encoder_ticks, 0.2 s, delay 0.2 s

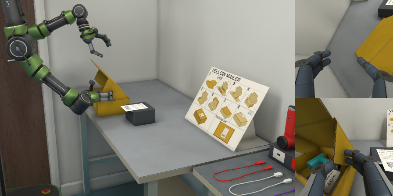R joints 13 1 47 94 -82 -38, 506 -112 918, 88 47 -8, 47 -88 -3, 0, tips 0 -7 145, 12 9 145, -12 9 146. L joints -10 -3 119 18 -102 37, 534 125 1101, 71 -2 -70, -61 -50 -61, 65, tips 0 42 145, 12 -40 146, -12 -40 146. Torso joints 824. Base. Camera 193 -1721 1429, 29 90 -31, 95 -30 0
2193,2055,2583,3122,1115,1612,0,0,-7,145,12,9,145,-12,9,146,1939,2009,3397,2254,886,2470,65,0,42,145,12,-40,146,-12,-40,146,824,0,0,2048

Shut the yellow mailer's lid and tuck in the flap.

2192,2059,2577,3119,1112,1612,0,0,13,134,12,-3,141,-12,-7,139,1653,2044,3330,1961,848,2590,65,0,42,145,12,-41,146,-12,-41,146,824,0,0,2048
